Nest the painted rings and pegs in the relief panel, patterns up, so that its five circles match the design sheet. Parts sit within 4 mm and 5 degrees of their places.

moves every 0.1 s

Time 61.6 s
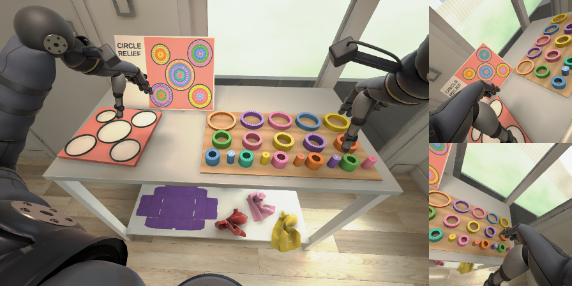C548 R571570323500600500541500591096t515488623i521606624m504606625r487607622l472604602e623553259 L448578356500600500459500409096t515512623i521394624m504394625r487393622l472396602e387582301 E524548

hold
R500497500 L500497500
R500491500e500491500 L500491500e500491500
R500482500e500482500 L500483500e500483500
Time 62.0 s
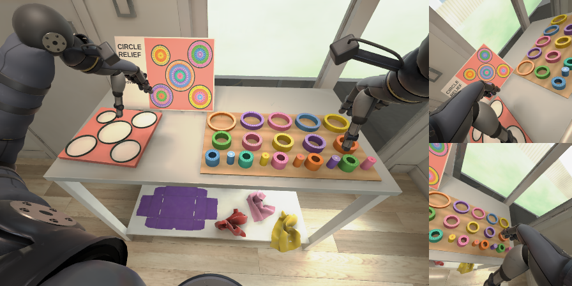C548 R570570323500600500541500591096t515488623i521606624m504606625r487607622l472604602e623554258 L448578356500600500459500409096t515512623i521394624m504394625r487393622l472396602e387583301 E524548

R500476499e500477500 L500476499e500476501
R500475499e500478501 L500475499e499475501
R500476500e499478501 L500476500e499476501
R500481500e500480500 L500480500e500481500
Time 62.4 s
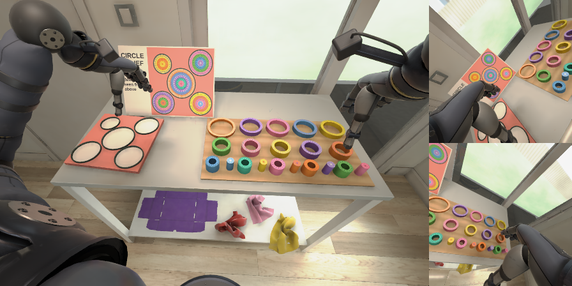C548 R570568323500600500541500591096t515488623i521606624m504606625r487607622l472604602e623553259 L448576356500600500459500409096t515512623i521394624m504394625r487393622l472396602e386581302 E524548

R500482500e500481500 L500482500e501482500
R500483500e501482500 L500484500e501484499
R500488500e501486499 L500488500e501488498
hold
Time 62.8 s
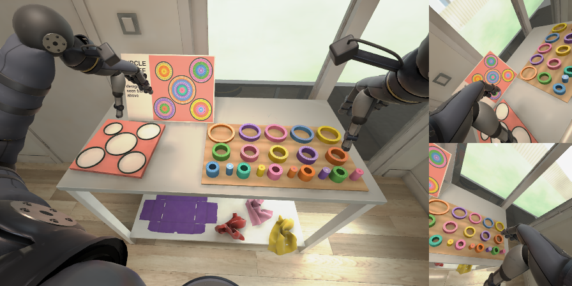C548 R570570323500600500541500591096t515488623i521606624m504606625r487607622l472604602e623553259 L448578356500600500459500409096t515512623i521394624m504394625r487393622l472396602e387582302 E524548

hold
hold
hold
hold
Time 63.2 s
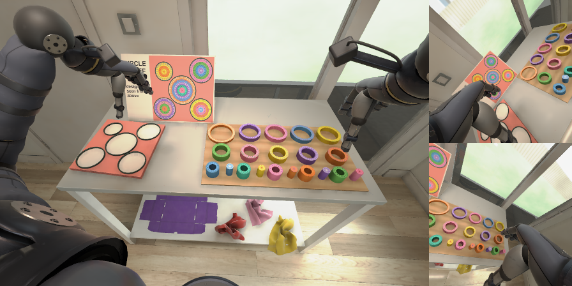C548 R570570323500600500541500591096t515488623i521606624m504606625r487607622l472604602e623553258 L448578356500600500459500409096t515512623i521394624m504394625r487393622l472396602e387582301 E524548

B501500497
B503500487
L501500500 B507500471
R503501500 L503500501 B512500454
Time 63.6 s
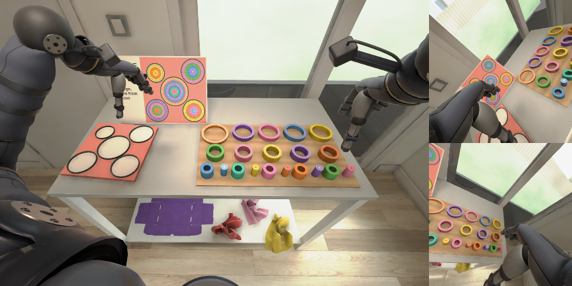C548 R571570323500600500541500591096t515488623i521606624m504606625r487607622l472604602e623553261 L448578356500600500459500409096t515512623i521394624m504394625r487393622l472396602e386582299 E524548

B515499442
B517499433
L502500500 B518499430
R500499498 B518499430
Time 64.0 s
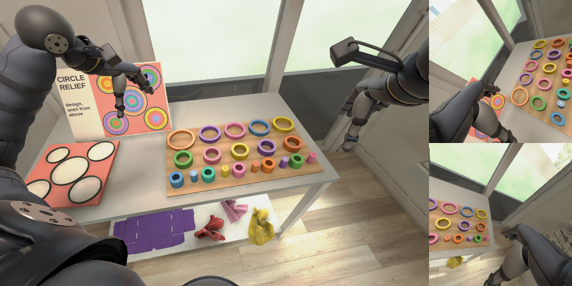C548 R571570322500600500541500591096t515488623i521606624m504606625r487607622l472604602e622553261 L448578356500600500459500409096t515512623i521394624m504394625r487393622l472396602e384582298 E524548

B517499433
B515499441
R500500500 B512499453
B509500468
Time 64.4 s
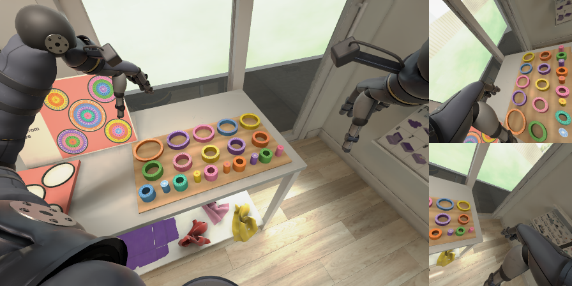C548 R571571322500600500541500591096t515488623i521606624m504606625r487607622l472604602e622553259 L448578356500600500459500409096t515512623i521394624m504394625r487393622l472396602e385582299 E524548

B504500485
R496499500 L496500498
hold
hold
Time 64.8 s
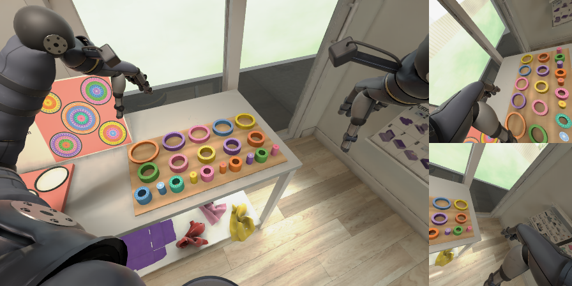C548 R570570323500600500541500591096t515488623i521606624m504606625r487607622l472604602e623553259 L448579356500600500459500409096t515512623i521394624m504394625r487393622l472396602e387582302 E524548

hold
R502500500
hold
hold
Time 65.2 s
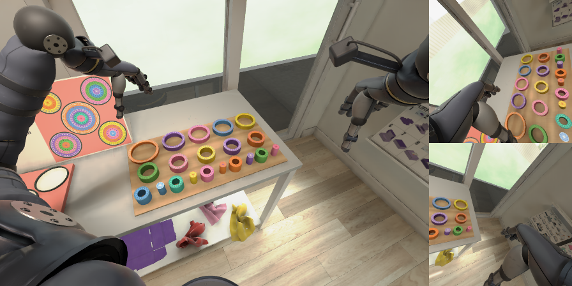C548 R570570322500600500541500591096t515488623i521606624m504606625r487607622l472604602e623553258 L448579356500600500459500409096t515512623i521394624m504394625r487393622l472396602e387582301 E524548

hold
E512502
E538506
E568511
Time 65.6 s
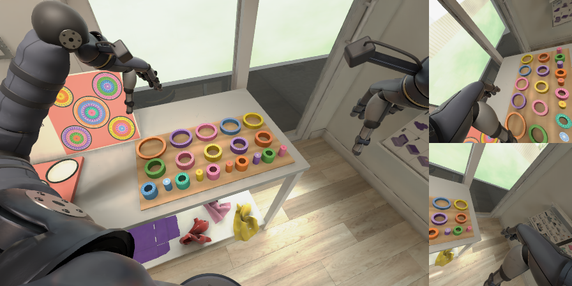C549 R578570317500600500549500587096t515488623i521606624m504606625r487607622l472604602e625553249 L458578360500600500452500413096t515512623i521394624m504394625r487393622l472396602e393582310 E529549

E587515
E584515
E560510
hold
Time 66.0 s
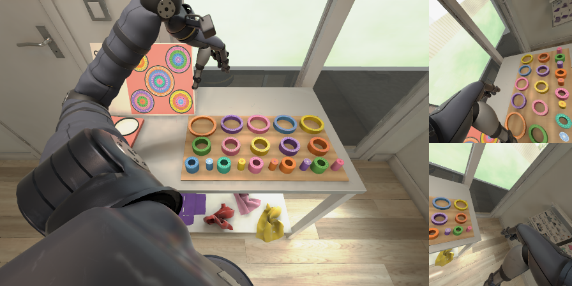C552 R601569288500600500574500567096t515488623i521606624m504606625r487607622l472604602e624552209 L502577368500600500426500433096t515512623i521394624m504394625r487393622l472396602e424581341 E548552

hold
hold
hold
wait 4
Li501500500m501500500r500516501l500505502
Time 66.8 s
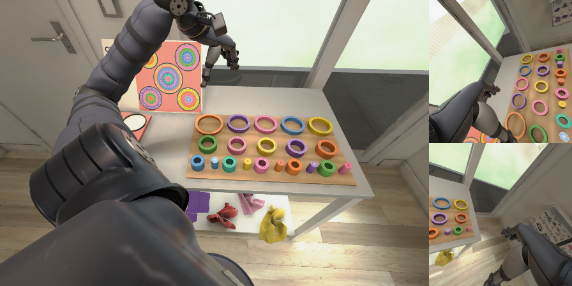C552 R603569286500600500576500565096t515488623i521606624m504606625r487607622l472604602e623551206 L506577368500600500424500435096t515512623i521394624m504394625r487393622l472396602e427581344 E549552

Li502500500r500543492l502529507
Li502500500m502500500r502562465l506557491
Lr503547448l507557463
Ll504531455
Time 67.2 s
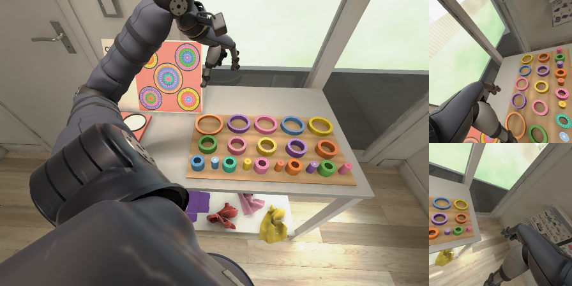C552 R603569286500600500576500565096t515488623i521606624m504606625r487607622l472604602e623551206 L506577368500600500424500435096t515512623i523394624m506394625r489458588l478454592e427581344 E549552

Lr501503481l501507468
Ll500500490
L500501500t500498501i500504501m500502500r500499496l501500495
L497512502500498500500t500489501i500514501m500511500
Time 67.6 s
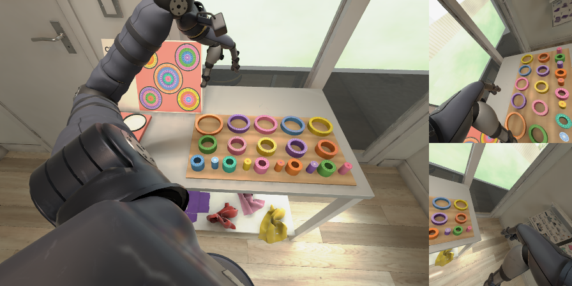C552 R603569286500600500576500565096t515488623i521606624m504606625r487607622l472604602e623551206 L506577368500600500424500434096t515512623i523396625m506394625r490460569l479462562e427581344 E549552

L494526505501495499500t500489501i501514501m500512500
L490539507501493499500t500487500i501511500m500512500
L488547509501491499500t500488500i500511500m500512500
L487550509501491500500t500487500i500511500m500512500
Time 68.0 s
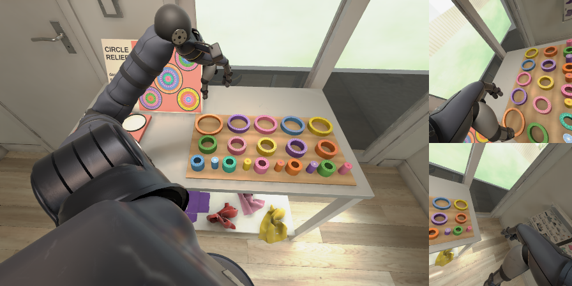C552 R603569286500600500576500565096t515488623i521606624m504606625r487607622l472604602e623551205 L502592371502600501431502427069t515496624i524413626m506410625r490460566l479461559e426596335 E549552

L487550509501491500500t500486500i500511500m500512500
L488549509502491500500t500488500i500512500m500512500
L488550509502491499500t500490500i500512500m500512500
L488550509502491499500t500491500i500506500m500511500
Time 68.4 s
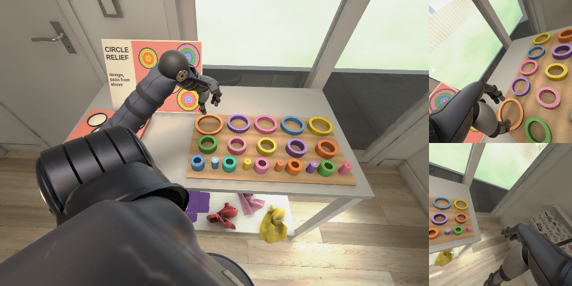C552 R603569286500600500576500565096t515488623i521606624m504606625r487607622l472604602e623551206 L497611374502600503440503420042t515482624i524426626m506424625r490460566l479461559e423610319 E549552

L487550510501491500500t500496500i500504500m500505500
L488547509501491500500t500497500m500503500
L489544508502492499500t500500499i500502500
L492536506502494499500t500492498i499505498m500505498r500500498l500500499
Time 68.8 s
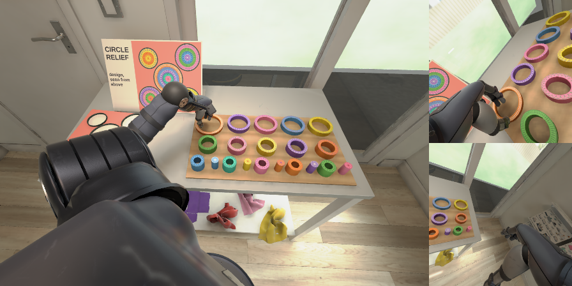C552 R603569286500600500576500565096t515488623i521606624m504606625r487607622l472604602e623551206 L492634379503600505452505412029t515476624i524432626m506432625r490460566l479461559e423617306 E549552

L493527505502495500500t500499500i500501500m500501500r500500499l500500501
L496515503501497500500t500494499i500503499m500503499r500500499l500500499
Lt501489498i500505499m500505499r500500497l500500498
Lt500501501i500498500m500498500r500500501l500500501
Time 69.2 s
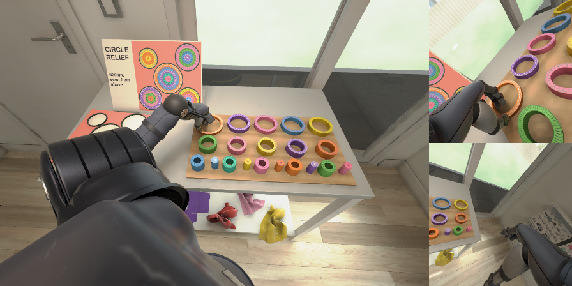C552 R603569286500600500576500565096t515488623i521606624m504606625r487607622l472604602e623551206 L490642380503600506456507410017t515468623i524437624m506436624r490460564l479461558e423620301 E549552

Ll500500501
L500500500m500496501r500500502
L501507499
L501515499
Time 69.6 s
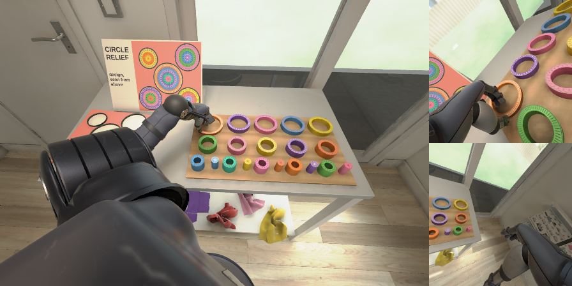C552 R603569286500600500576500565096t515488623i521606624m504606625r487607622l472604602e624551206 L490643380503600506456507410025t515473624i524433625m506433625r490460566l479461559e424620301 E549552

L500519499t500501500
L500518500
L500513500
hold
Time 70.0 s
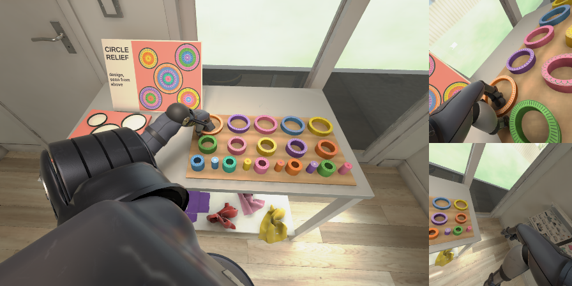C552 R603569286500600500576500565096t515488623i521606624m504606625r487607622l472604602e624551206 L490650380503600506456507410026t515474624i524433625m506433625r490460566l479461559e424621298 E549552

hold
Lt500498500i500501500m500502500
Lt500495500i500504500m500504500
Lm500504500
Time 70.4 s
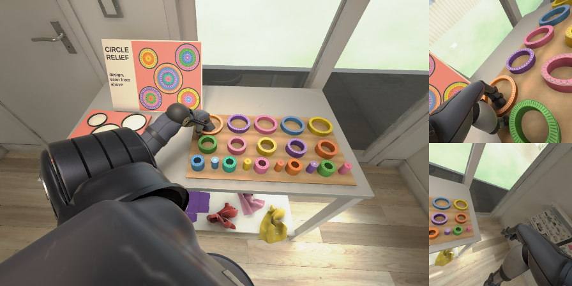C552 R603569286500600500576500565096t515488623i521606624m504606625r487607622l472604602e624551206 L490650380503600506456507410021t515472625i524435625m506436625r490460566l479461559e424621299 E549552

Lt500495500i500504500m500504500
Lt500495500i500504500m500504500
Lt500495500i500504500m500504500
Lt500494499i500504500m500504500
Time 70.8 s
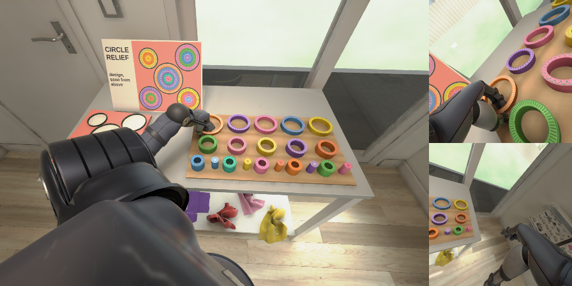C552 R603569286500600500576500565096t515488623i521606624m504606625r487607622l472604602e624551206 L490650380503600506456507410012t515467625i524440625m506440625r490460566l479461559e424621299 E549552

Lt500494499i500504500m500505500
Lt500495500i500504500m500505500
Lt500498500i500501500m500501500
Lt501492497i499503499m500503498r500500499l500500499
Lt502485494i499506497m500506496r500500497l501500497
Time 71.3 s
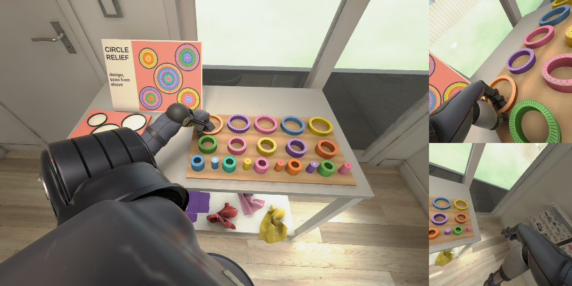C552 R603569286500600500576500565096t515488623i521606624m504606625r487607622l472604602e623551206 L490650380503600506456507410008t515465624i524442625m506442625r490460565l479461559e424621298 E549552

Lt502482493i499507497m500508496
L500500500t502484494r500500497l501499497
L500499500t501484494i498508497r500500497
L500493500r500500497l500500498
L500485500r500500497l500500498
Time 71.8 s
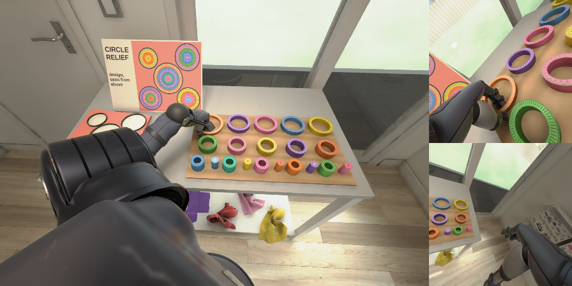C552 R603569286500600500576500565096t515488623i521606624m504606625r487607622l472604602e623551206 L490649380503600506456507410006t515464624i523442625m507443625r491460561l479460555e424621298 E549552

L500478500
L500474500m499509496r500499497l500499498
L500480500
hold
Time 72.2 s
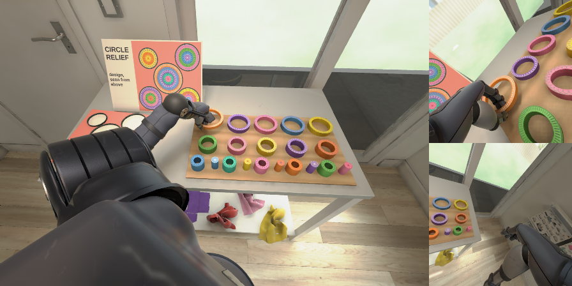C552 R603569286500600500576500565096t515488623i521606624m504606625r487607622l472604602e623551206 L490640380503600506456507410006t515464624i523442625m507443625r491460558l479460552e423619302 E549552

Lt502484495r499499499l500499499
hold
hold
L491500501500497499500r500499499l500499499
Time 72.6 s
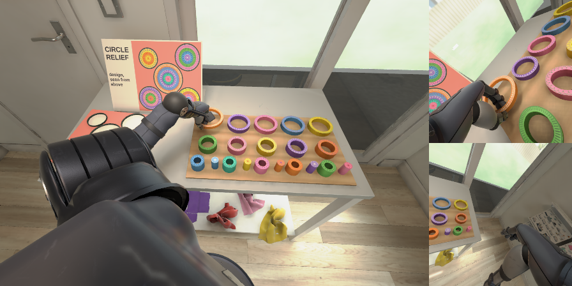C552 R603569286500600500576500565096t515488623i521606624m504606625r487607622l472604602e623551206 L490640380503600506456507410006t515464624i523442625m507443625r490459557l478459552e423619302 E549552

L480500502501493499500
L468500502501489500500
L460500502500486501500
L456501501500484500500
